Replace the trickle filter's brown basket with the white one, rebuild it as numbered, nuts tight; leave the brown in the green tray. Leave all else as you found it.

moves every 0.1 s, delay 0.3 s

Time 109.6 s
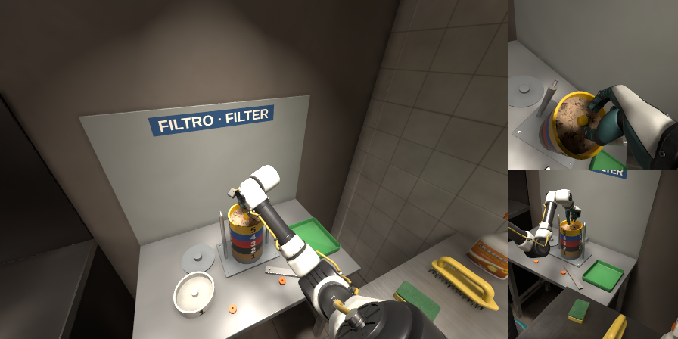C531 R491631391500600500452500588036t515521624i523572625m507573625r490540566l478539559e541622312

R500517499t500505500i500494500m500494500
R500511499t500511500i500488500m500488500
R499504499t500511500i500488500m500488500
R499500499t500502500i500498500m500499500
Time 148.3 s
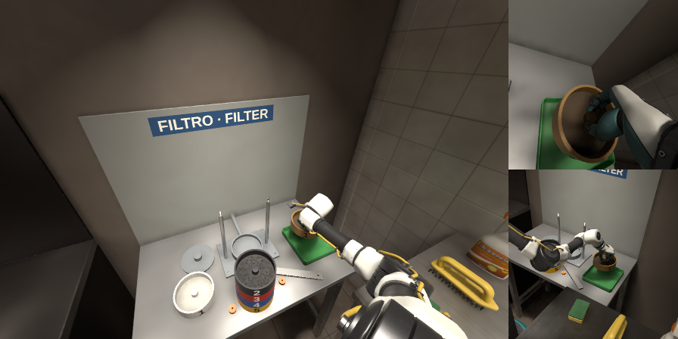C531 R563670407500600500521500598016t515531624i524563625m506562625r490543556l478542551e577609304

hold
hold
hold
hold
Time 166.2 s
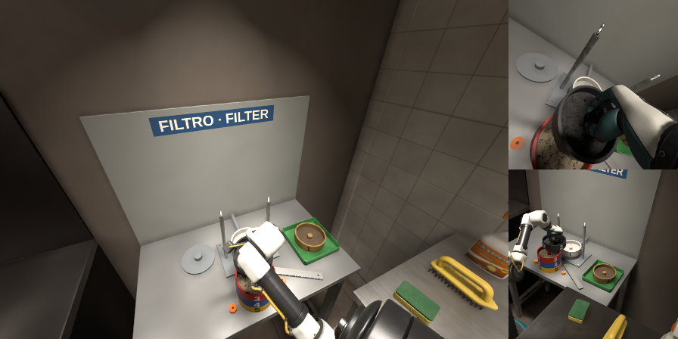C531 R497651363500600500474500596016t515530624i523562625m506561625r490541558l479540552e548636282

R490511542501490500500r499502499l500501499
R492522532501491500500
R495530523501492500500
R497528512501495500500
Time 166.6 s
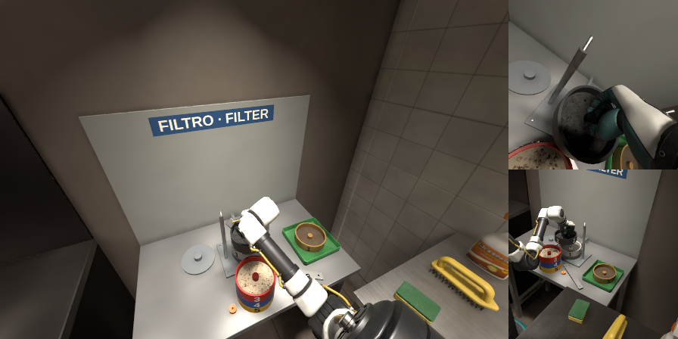C531 R493653384500600499459501591016t515530624i523562625m506561625r490542556l478541551e543630298

R499519503
R499509498501499501500
R499502497
hold
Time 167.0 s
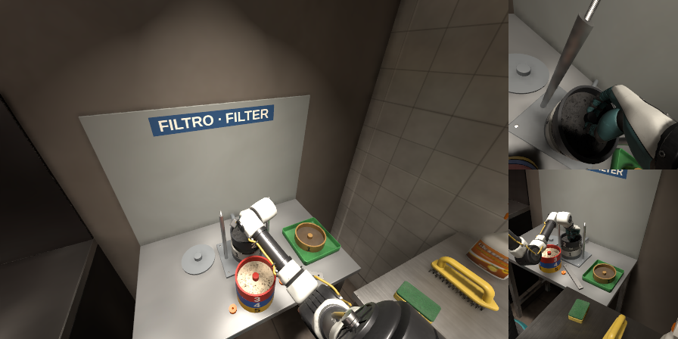C531 R491664391500600500452500588016t515530624i523562625m506561625r490543556l478542551e539630300

hold
R500498499
hold
hold
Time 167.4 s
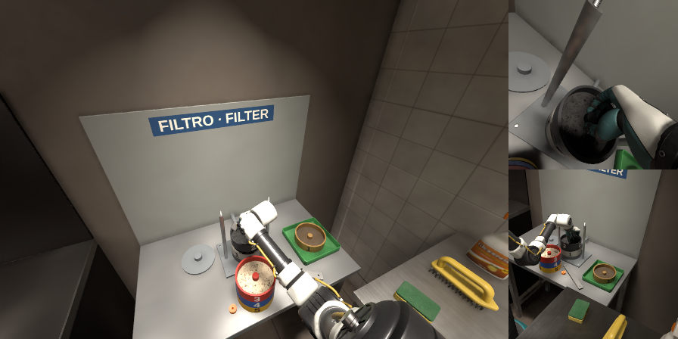C531 R491666391500600500452500588016t515530624i523562625m506561625r490543556l478542551e540630300

hold
hold
hold
R500496498
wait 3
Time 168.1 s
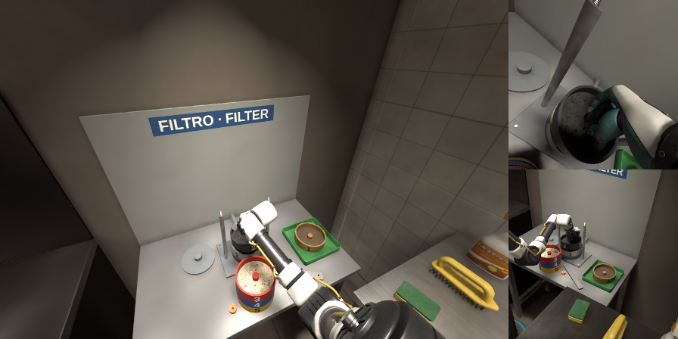C531 R491666391500600500452500588016t515530624i523562625m506561625r490543556l478542551e540630300

R500502499
R499507499500500499500
R499508499
R499505499
R500502499
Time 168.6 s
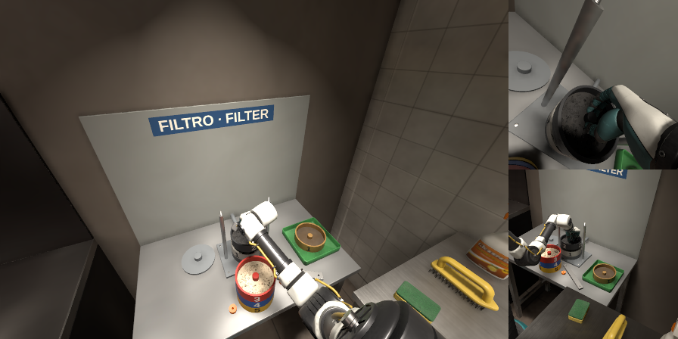C531 R491667391500600500452500588016t515530624i523562625m506561625r490543556l478542551e539630299

R500501499
hold
hold
hold
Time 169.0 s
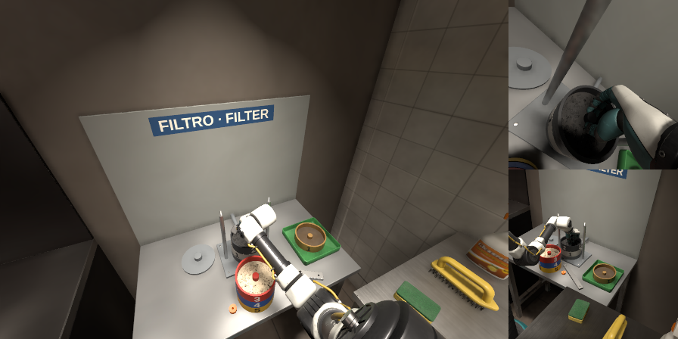C531 R491670391500600500452500588016t515530624i523562625m506561625r490543556l478542551e539631299

R500499499t500508498i499496499m500496498
Rt500499500i500499500m500499500
Rt500498500i500502500m500502500
Rt500496500i500504500m500504500
Rt500494500i500509500m500510500r500499502l500499501
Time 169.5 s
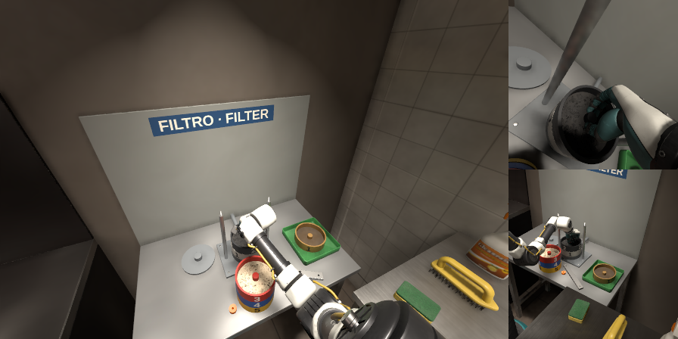C531 R491670391500600500452500588017t515530624i523562625m506561625r490543556l478542551e539631299

Rt500494500i500507500r501497503l501497503
Rt500497500m500505500r500498506l500499503
Ri500501500m500501500r500499504l500500504
R500494499t500499500i500502500m500501500l501499505
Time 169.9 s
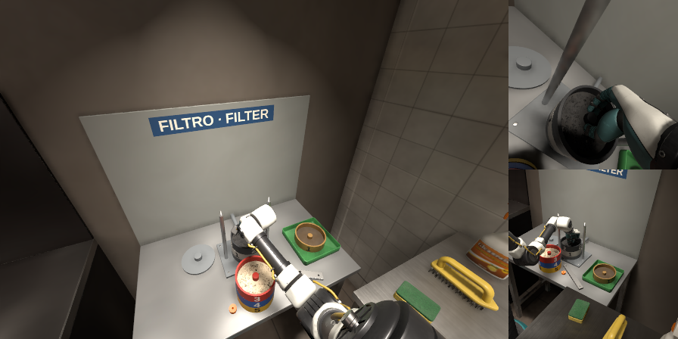C531 R491670391500600500452500588029t515524624i524568625m506568626r490542557l478541551e539631299

R500487499r500500502l501500503
R500480498r500500502l500500502
R500476496r500500502l500500502
R501477488500502501500r500500502
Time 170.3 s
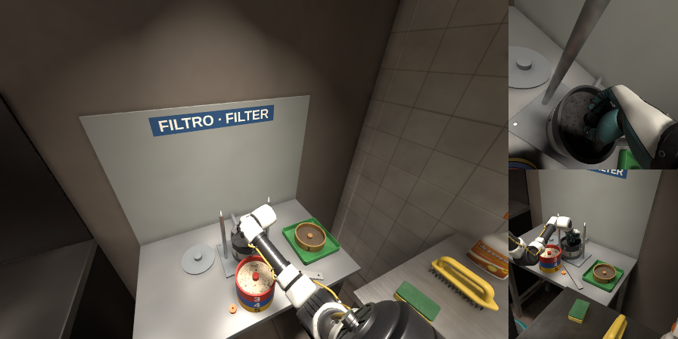C531 R492669391500600500452500588035t514522624i524572625m506572626r490540562l478539557e539630299

R503480478500505500500r500500502
R506482466500508500500r500500502
R508482456500510500500
R509482451499511500500
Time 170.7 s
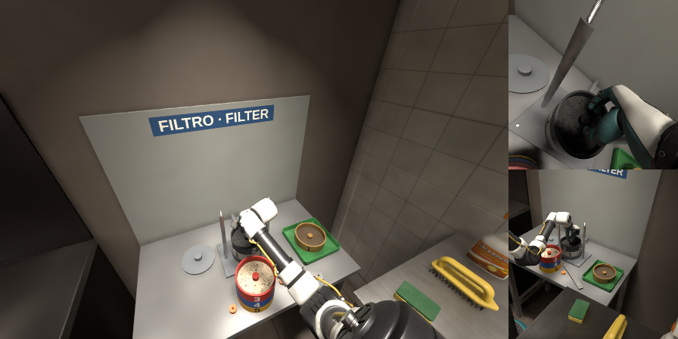C531 R492660388500600500454500589036t514522624i524573625m506572626r490540564l478539559e543631298

R509482450499511500500
R509487452499510500500
R508494457500509500500
R507505462500508499500
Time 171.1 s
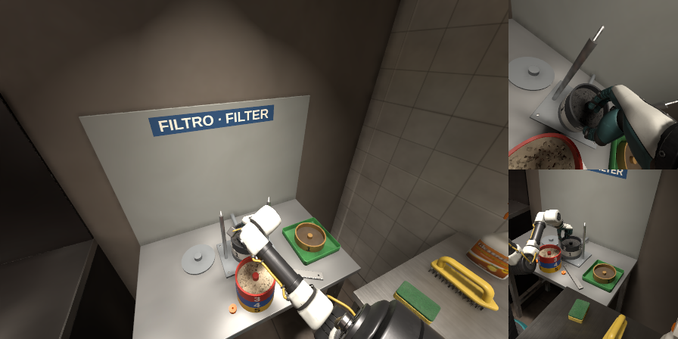C531 R495653370500600500467500594036t514521624i524573625m506572626r490540566l478539559e548635285

R506515466499508499500
R504519473499506500500
R501517485499503500500
R500511494
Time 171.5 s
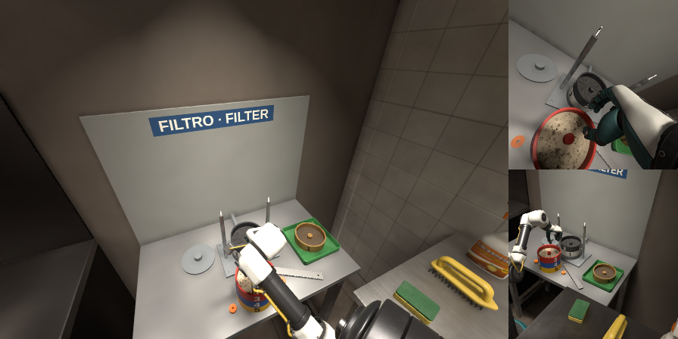C531 R499653353500600501480499598036t514521624i524573625m506572626r490540566l478539559e547639268

R500504499500501499500
R499500500
R498499500500500500500
hold
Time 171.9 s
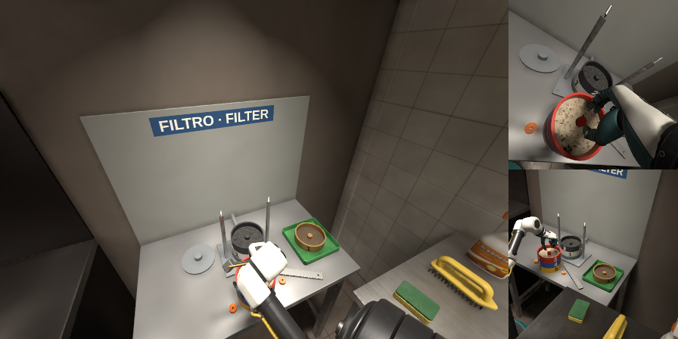C531 R501659347500600500484500599036t514521624i524573625m506572626r490540566l478539559e546640262

hold
hold
hold
R498499500
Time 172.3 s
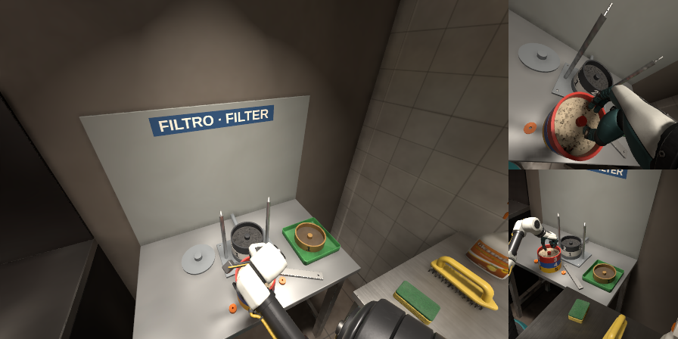C531 R500659347500600500485500599036t514521624i524573625m506572626r490540566l478539559e546640262

R498500500
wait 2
R499500500
R499508499
R498517498
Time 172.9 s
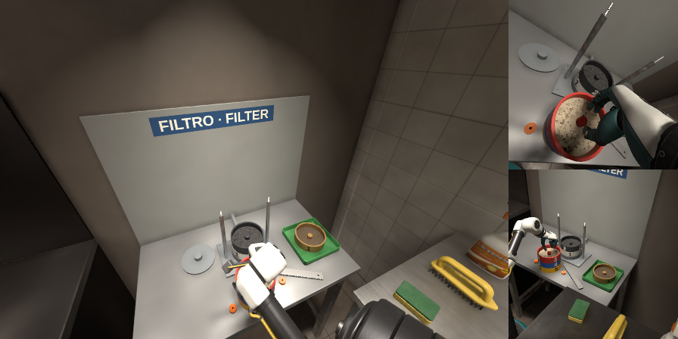C531 R500659348500600500485500599036t514521624i524573625m506572626r490540566l478539559e545640261

R498520498
R499518499t501505500i500494500m500494500
R499512499t501511500i500488500m500487500
R499505500t500511500i500488500
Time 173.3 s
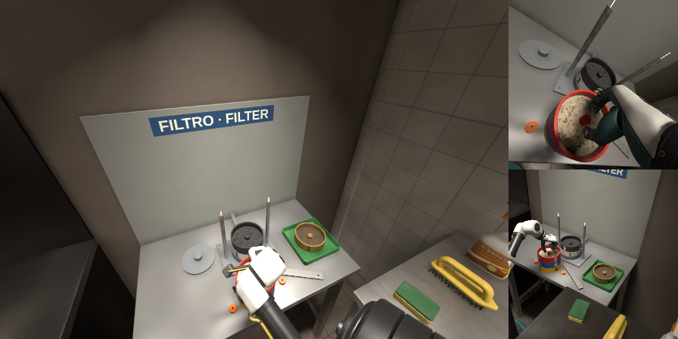C531 R500665347500600500485500599036t514521624i524573625m506572626r490540566l478539559e545640259

Rt500506501i500494500m500494500
Rt500501499i500499499m500498499
Rt501509497i499497498m500496497r500500498l501500499
Rt501515495i499493498m499492496r500500497l501500497
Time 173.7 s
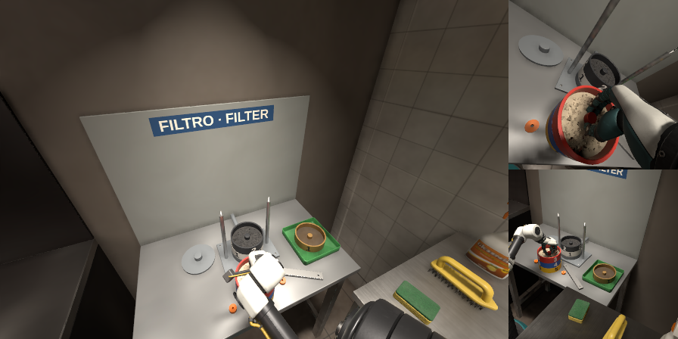C531 R500669347500600500485500599018t515529625i524562626m506562626r490540566l478539559e546640258

Rt501516495i499493498r500500497
R499497499t501516495i499492498m499491497r500500497l501500497
R499493499m500491497r500500497
R499487500r500500497l500500498
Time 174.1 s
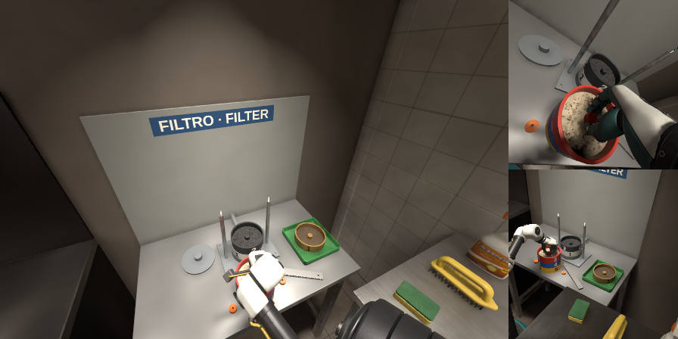C531 R500669347500600500485500599016t515530624i524561625m506561625r490540563l479540557e546640258

R498480502t501516495r500500497l500500498
R497471507500497500500
R497466515500494500500r500501497l500501498
R495469528500492500500
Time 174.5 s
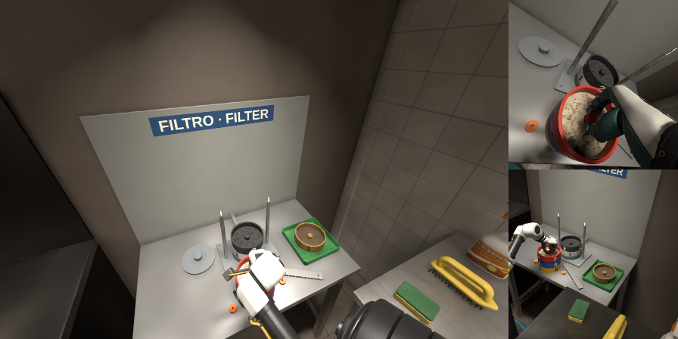C531 R500665347500600500485500599016t515530624i524561625m506561626r490540560l479540554e545640259

R492476539500491500500
R490484547500490500500r500501499l500501499
R489490551500489500500
R488495553501489500500
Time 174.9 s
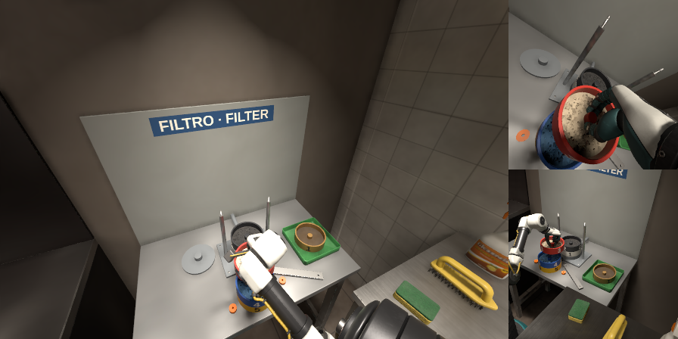C531 R498653359500600500474500597016t515530624i524561625m506561626r490541557l479541552e549637277

R488499552501489500500i498492497r499501499
R489501544501491500500
R491503535501493500500
R495506520501495500500
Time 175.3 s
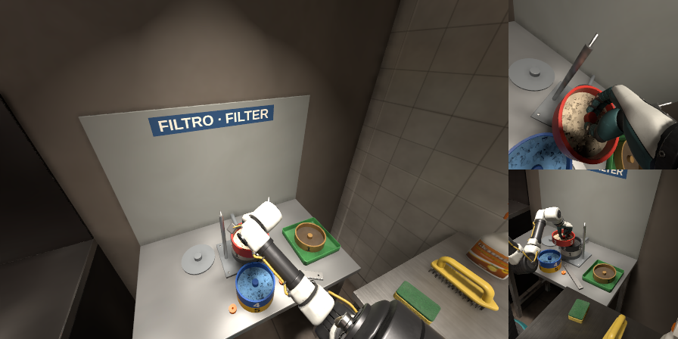C531 R494652380500600499459501591016t515530624i524561625m506561626r490542556l478541551e546631296

R498508508
R499505501
hold
hold
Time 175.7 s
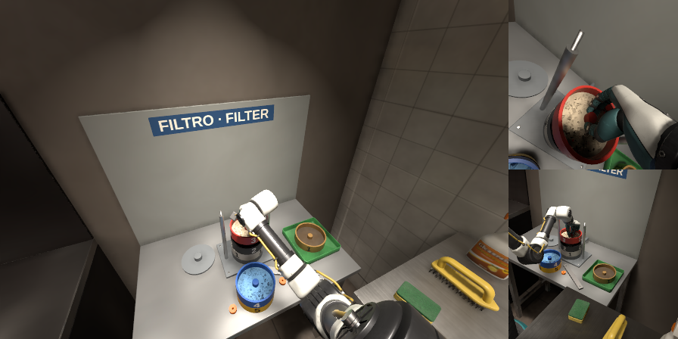C531 R492655391500600499452501588016t515530624i524561625m506561626r490542556l478542551e541628302

hold
hold
hold
hold
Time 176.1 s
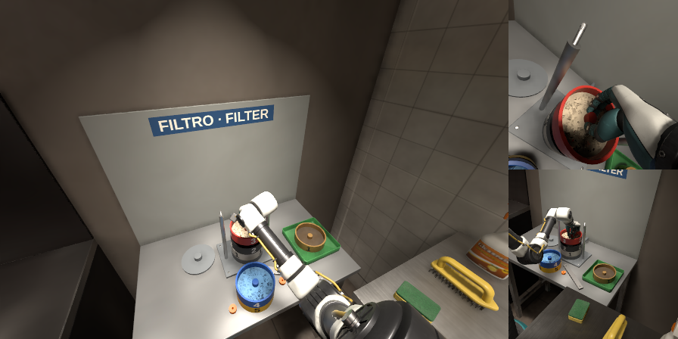C531 R491656391500600500452500588016t515530624i524561625m506561626r490542556l478542551e541628302

R500496498
hold
R500496498
hold
R500497498
hold
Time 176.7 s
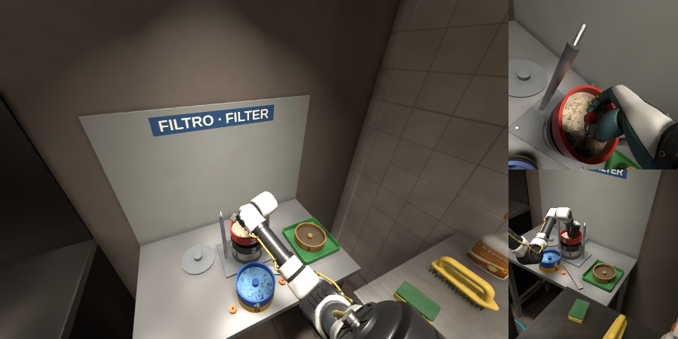C531 R491656391500600500452500588016t515530624i524561625m506561626r490542556l478542551e541628302

R499498499
R499501499
R498504499
R499508498
R500507498
R500503499
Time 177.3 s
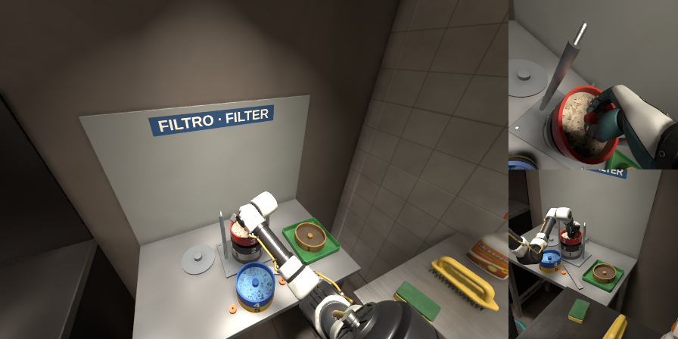C531 R491657391500600500452500588016t515530624i524561625m506561626r490542556l478542551e540629302

R500499499
hold
hold
R500499499t500508498i499496499m500495498
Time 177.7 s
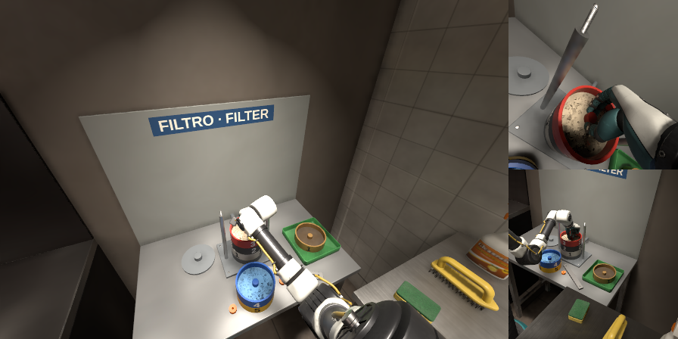C531 R491660391500600500452500588016t515530624i524561625m506561626r490542556l478542551e540629301

R500499499500499500500t500501500i500500501m500499500
Rt500498500i500502500m500502500
Rt500496500i500504500m500504500
Rt500493499i500509499m500511499r500499502l500499502
Rt500494500r501497503l500499504
Rt500498500i500505500m500505500r500499506l500499503
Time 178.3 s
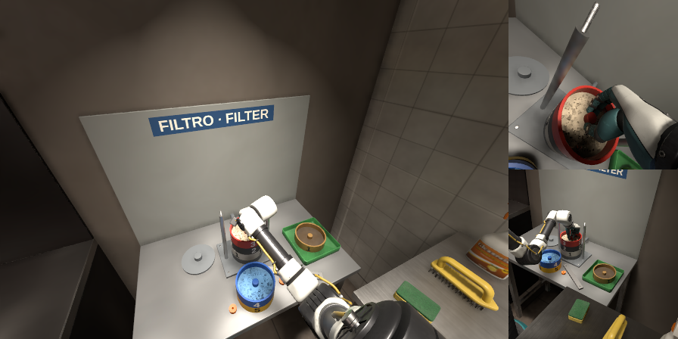C531 R491660391500600500451500587020t515528624i524563626m506562626r490542556l478542551e540629301

R500495498t500499500i500503500m500502500r500500504l501498503
R500488498t500499500r500500503l501498503
R500481498i500501500r500500502l501499504
R499476497500501500500r500500502
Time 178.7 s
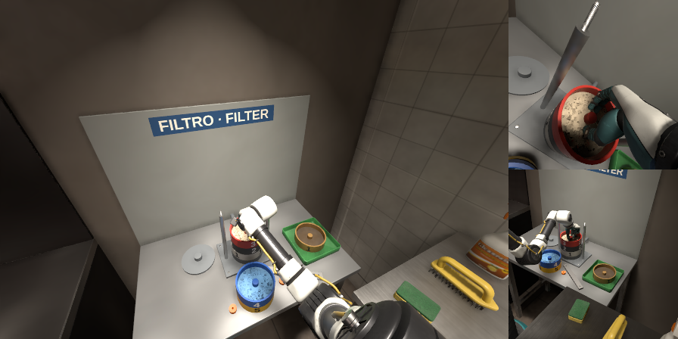C531 R491660391500600500451500587034t515522624i524571625m506572625r490540561l478540555e540629301

R500478489500502500500r500500502
R503483478500504500500r500500502
R506489465500506500500r500500502
R507492453500508500500
